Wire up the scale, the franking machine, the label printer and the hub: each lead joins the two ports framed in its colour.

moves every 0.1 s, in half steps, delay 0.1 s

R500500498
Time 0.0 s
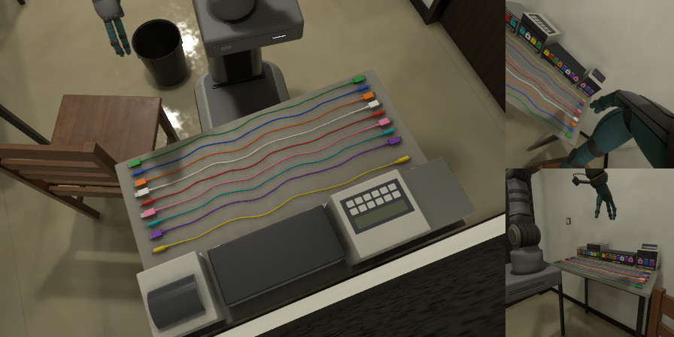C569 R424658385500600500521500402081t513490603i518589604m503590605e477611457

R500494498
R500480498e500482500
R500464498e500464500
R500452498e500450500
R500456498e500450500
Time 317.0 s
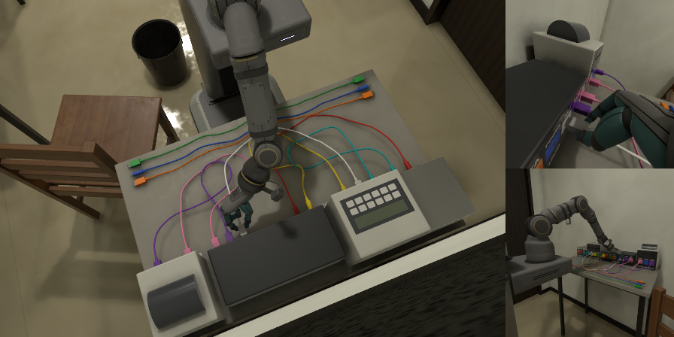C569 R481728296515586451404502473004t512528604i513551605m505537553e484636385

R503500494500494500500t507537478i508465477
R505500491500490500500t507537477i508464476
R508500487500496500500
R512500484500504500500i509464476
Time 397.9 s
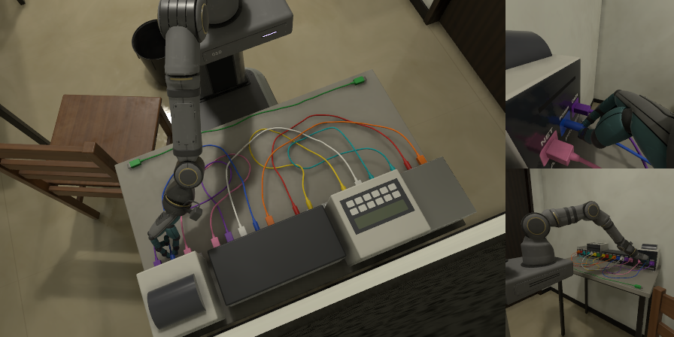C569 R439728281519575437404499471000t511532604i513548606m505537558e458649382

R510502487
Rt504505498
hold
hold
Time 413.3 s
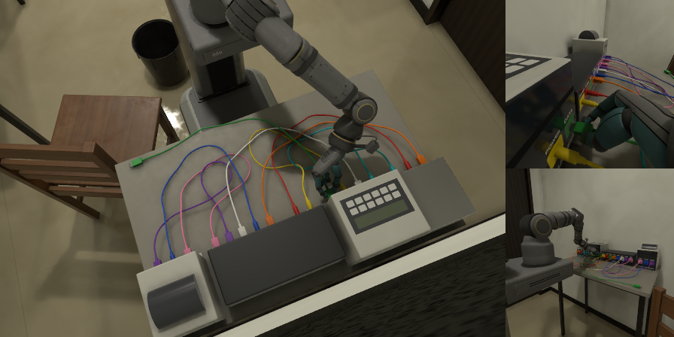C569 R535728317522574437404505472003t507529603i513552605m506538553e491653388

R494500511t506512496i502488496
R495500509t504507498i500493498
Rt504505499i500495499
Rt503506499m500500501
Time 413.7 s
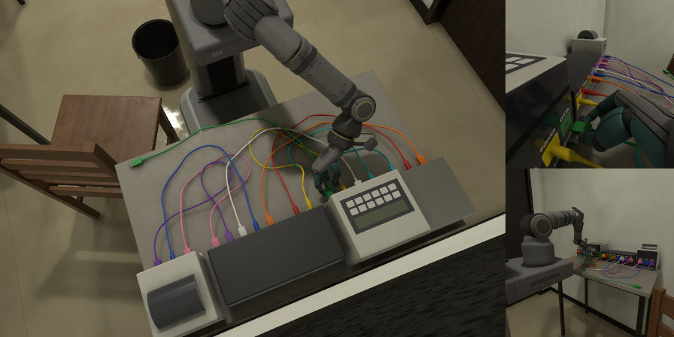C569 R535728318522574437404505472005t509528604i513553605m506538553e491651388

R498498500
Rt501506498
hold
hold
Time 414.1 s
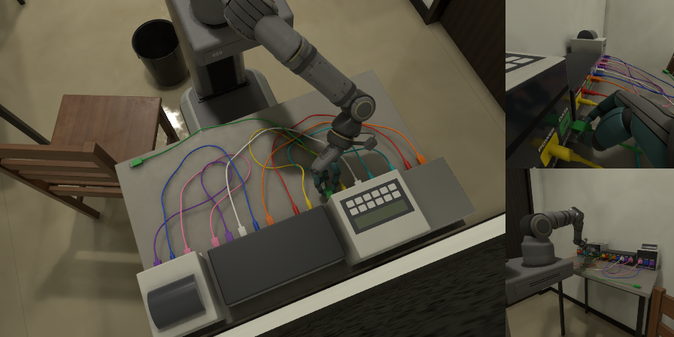C569 R535728318522574437404505472005t510528604i513554606m506538554e491651388

R496500497494492497500
R495500495491484495500t501509498i501490497
R495500493491484495500
R499498492
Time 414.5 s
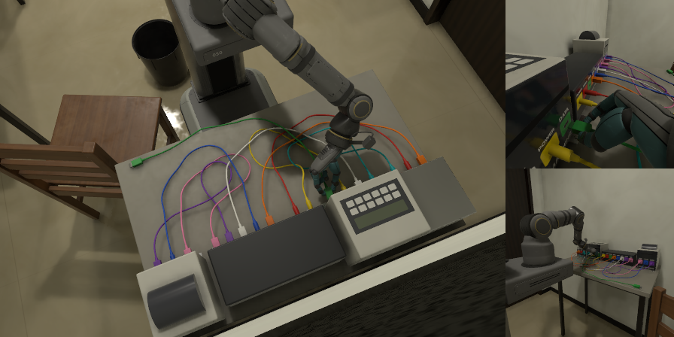C569 R534728318527572436406505466005t509528604i513553606m506538554e489649387

R503498492m500500499
R503498492500502500500t502509497
R505500493500506500500
R505500493500510500500t503512496i502488496
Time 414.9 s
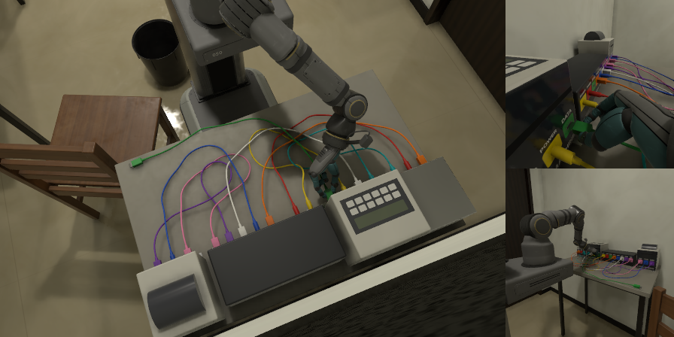C569 R535728317529571435407505465004t508528604i513553605m506538553e489650387

R505500493t503514496i502486495
Rt504515495i502484494
R503500494500502500500t505517494i502482493
Rt507519493i504481492
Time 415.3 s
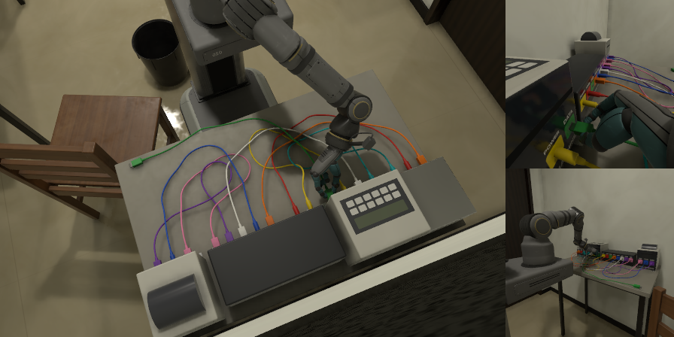C569 R535728316526571434405505469003t507529603i513552605m506538553e491651388

Rt507520493i504480492
hold
Rt508518493i498483493
R498500500t510514495i495487494
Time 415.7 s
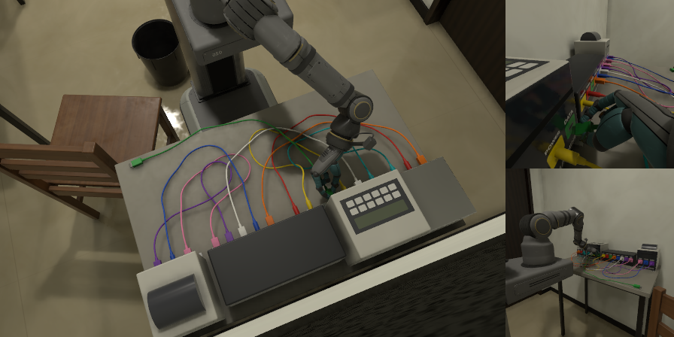C569 R535728316525571434405505469000t503532602i521548604m506538553e491652388

R497500506t511513496i496488495
R494500511t511511497i499489496
R494500513t509507499i499494498
R495498509t507506499i499495498
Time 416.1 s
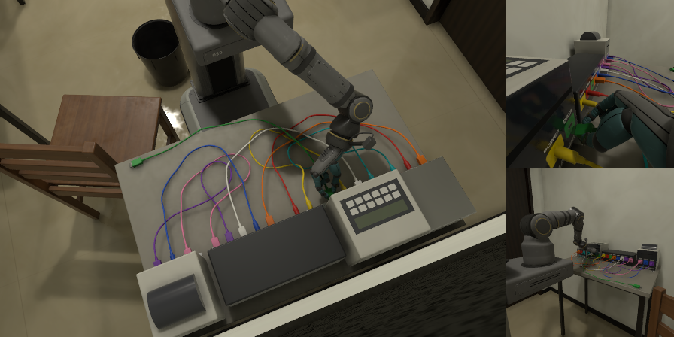C569 R535728317525571434405505469004t507528604i514551605m506538553e490651388

Rm500500501
R498498502
Rt501507498
hold
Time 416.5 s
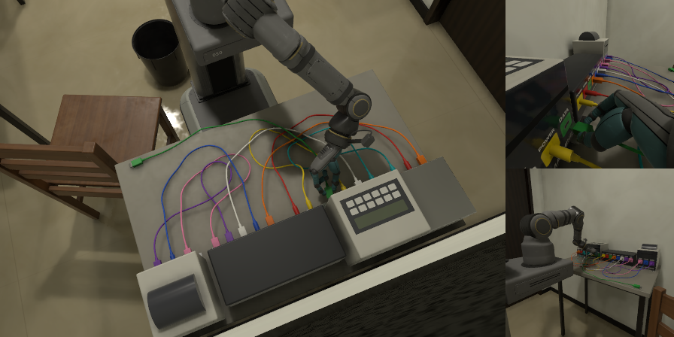C569 R535728318525571434405505469006t510527604i513553605m506538553e490650388

hold
R497492506500498500500
R494484513500494500500t500507498i501492498
R490470529500486500500
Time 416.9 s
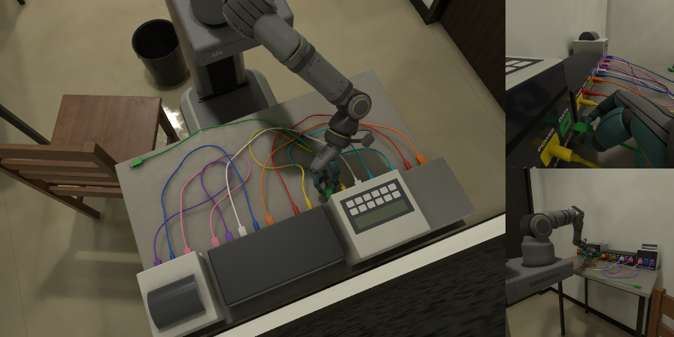C569 R535727319526571434405505468005t509527604i513553605m506538553e489648388

R488462543500478500500
R492462557502470500500t501508498i502491497e458430514
R497470564502464502500t502509498i502489497
R504482567502458502500t502511497i502488496m500500499
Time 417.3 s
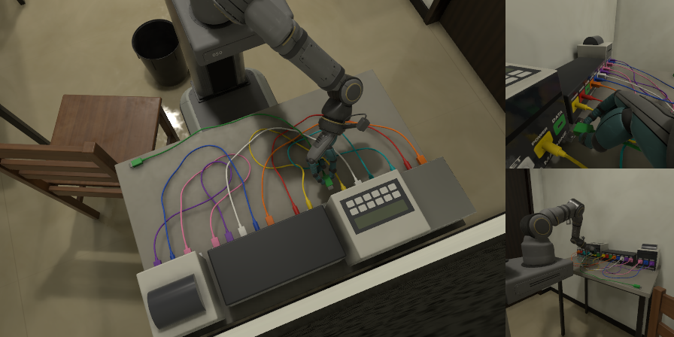C569 R533721327535571438411505455005t507527604i513552605m506538553e483637390

R511494566502456502500t503513496i502487496
R515500565502454502500t503515495i502487495
R515502563500454502500t504517495i502485495
R515502563500454502500t504513496i501488496
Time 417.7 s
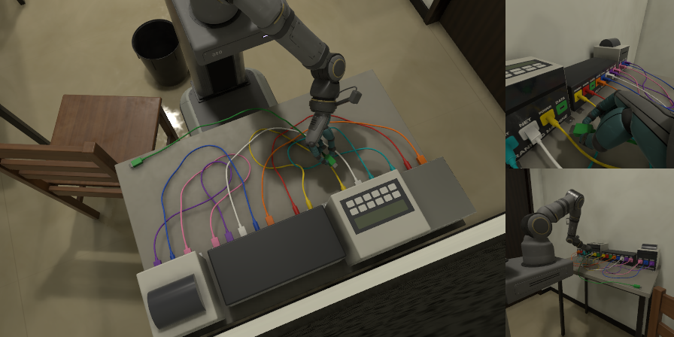C569 R536720339549572450426504433004t505528603i514551605m506538553e479629394

R515502563500454502500t504508499i500493498
R517502563502454502500t506506499i500494498
R517502561500454502500
R517500561500456502500t504508498m500500501e478486509
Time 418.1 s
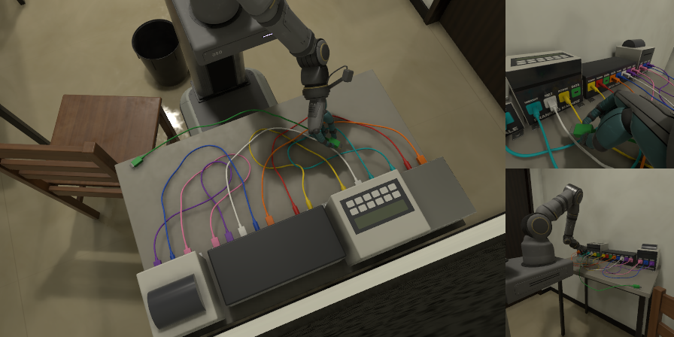C569 R539721349559572464445503417004t506527604i514551605m506538553e477626396

R517502561500454502500
R517500561500454502500
R517502561500454502500
R517502561500454500500
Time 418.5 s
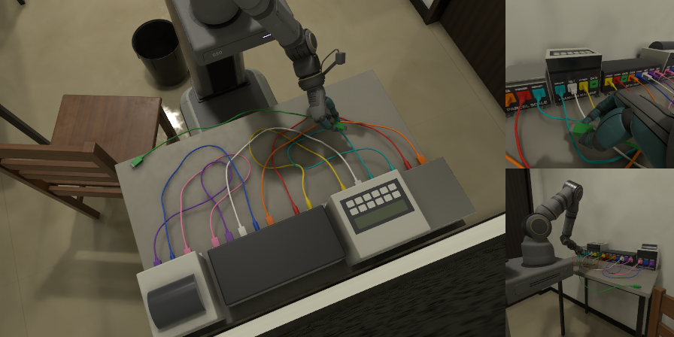C569 R543721362566573483473502404005t507527604i514552605m506538553e473623398

R517502561500454500500
R519506563500454500500
R521514566500454502500
R526532570500456502500
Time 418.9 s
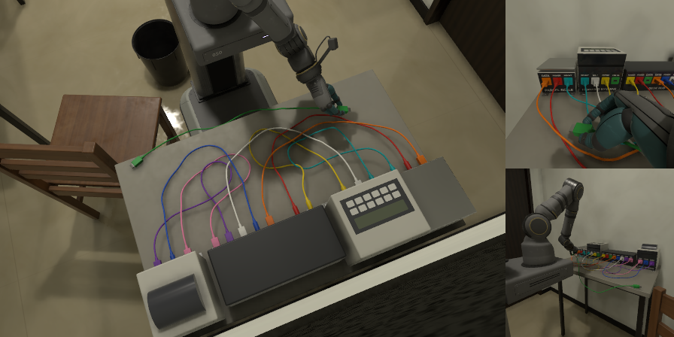C569 R546722374568573502501501400005t507527604i514552605m506538553e471623398

R530548573498456502500
R529558569498462500500
R524558556500472500500
R516548541500480500500
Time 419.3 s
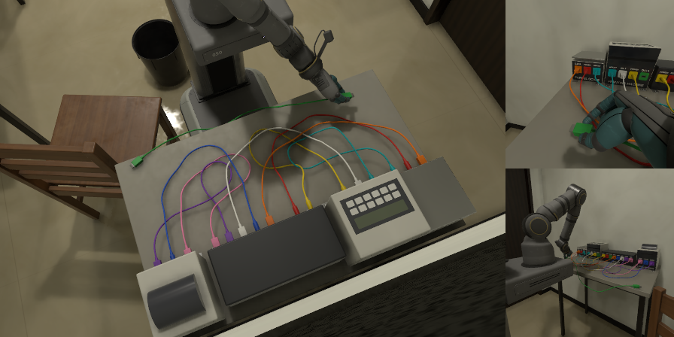C569 R551729386565574516524500403005t507527604i514552605m506538553e473629393

R510536526500488500500
R504520515
R501508506
hold
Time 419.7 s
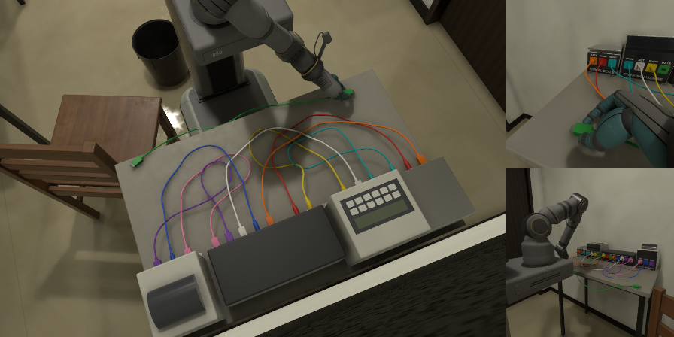C569 R553736392563574522533500406005t507527604i514552605m506538553e476637389

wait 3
R500498498
R501498496
hold
hold
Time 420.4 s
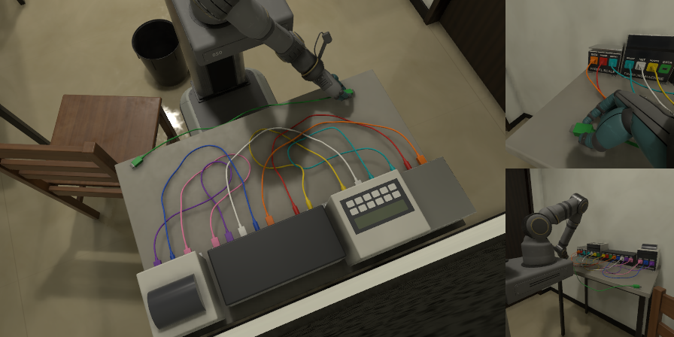C569 R554736392563574522533500406005t507527604i514552605m506538553e476637389

hold
hold
R498504500
R498508500
R500512500
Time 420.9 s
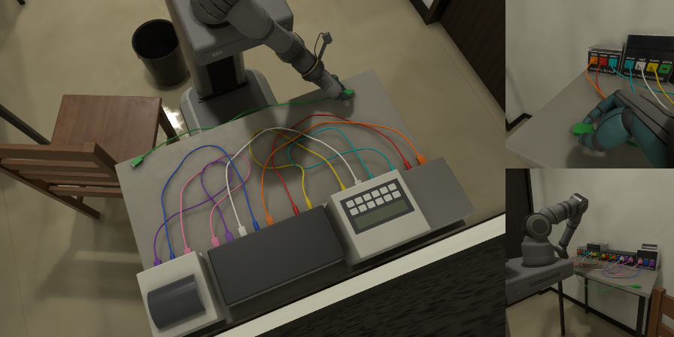C569 R553737392563574522533500406005t507527604i514552605m506538553e476637389

R500512500
R500514500
R498514500
R500498500t501509498i501491497
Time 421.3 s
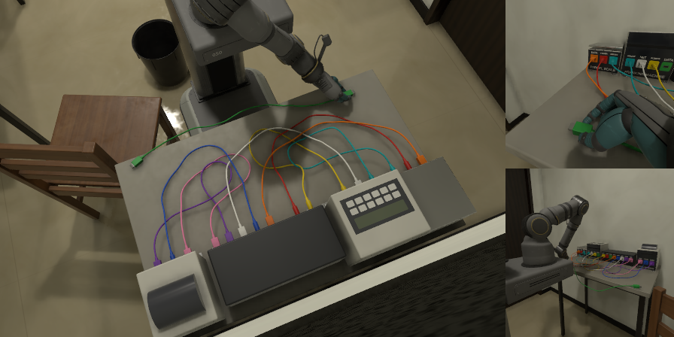C569 R553739392563574522533500406005t509528604i514553605m506538553e477639387

Ri501489497
Rm500500499
Rt501509497i501490497
R498500500
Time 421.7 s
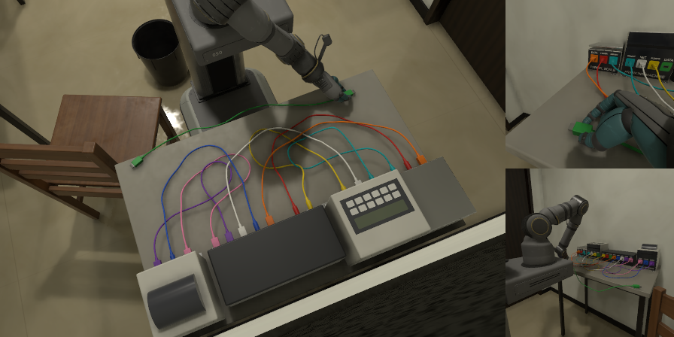C569 R554738392563574522533500406005t507528604i514552605m506538553e477639388

hold
Rt501508498i500492498
Rt500503499i500497499
R498498498t500499500i500501500
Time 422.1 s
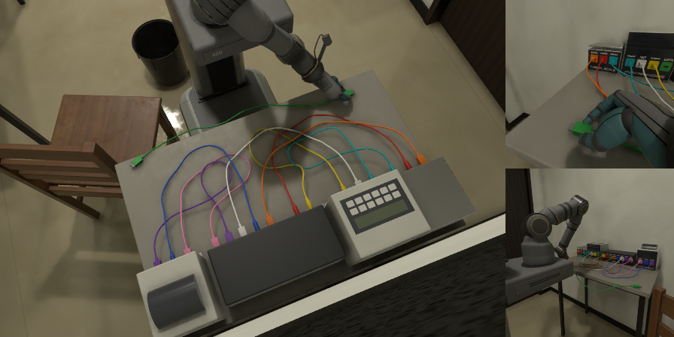C569 R554738392563574522533500406005t507528604i513552606m506538553e477639388

R498490498
R498478498t500498500i500501500
R488474496t500498500i500502500
R477476493t500497500i500503500
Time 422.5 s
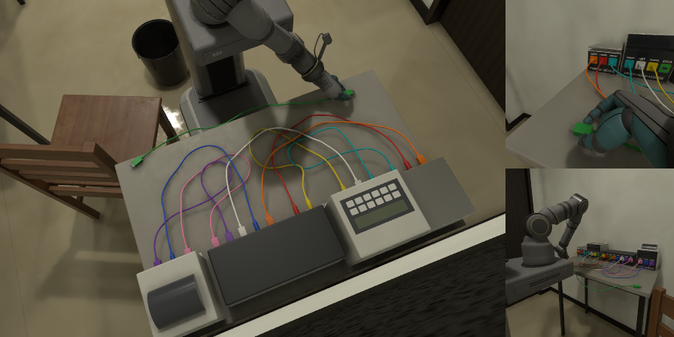C569 R553736392563574522533500406008t507525604i514554606m506538553e475636389

R464478487
R456476484t503498500i500501500m500499504
R460478486t504499501m500498506
R467484489t504499501i499500500m499499507
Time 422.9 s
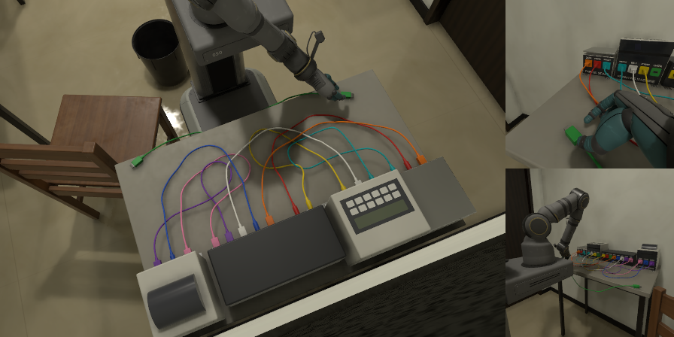C569 R547732390563574522533500405011t508523604i514557606m506537555e471632390

R481490493t503500500m499500505
hold
Rm500500502
Rt501500500m500500502
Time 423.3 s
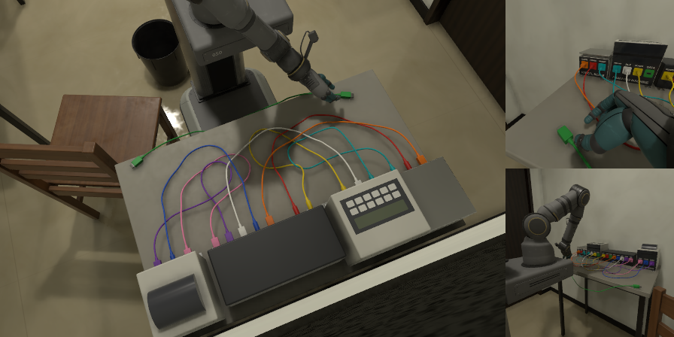C569 R544730389563574522533500406011t512523604i513557606m505536561e467629392

hold
R500500500t501501500i500499499
R504502501500504500500
R506504503500510500500i500499500
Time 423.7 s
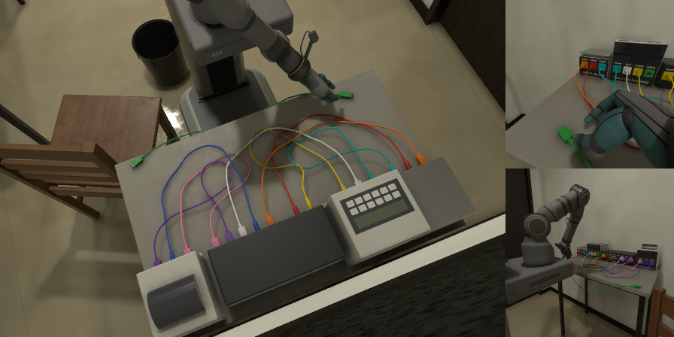C569 R544731389563574522532500405010t513523604i513556605m505536562e467629392

R510506503500518500500
R511506506500522500500
R513508508500528500500
R514510512500532500500
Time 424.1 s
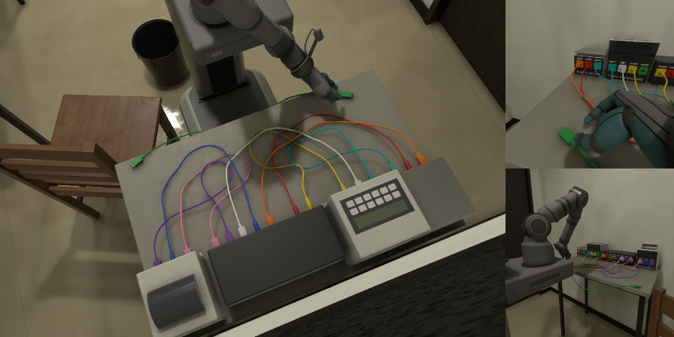C569 R546732390566574514520500402010t513523604i513556605m505536562e473631391

R514512512500534500500
R514512512500534500500
R513512510498532500500
R513510510498528500500
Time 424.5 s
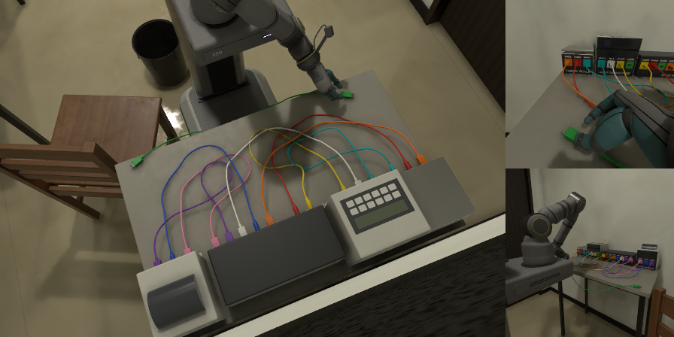C569 R549734391567574500500500400010t513523604i513556605m505536562e481636390

R509518507500520500500
R508528503
R504528499500504500500
R502522498
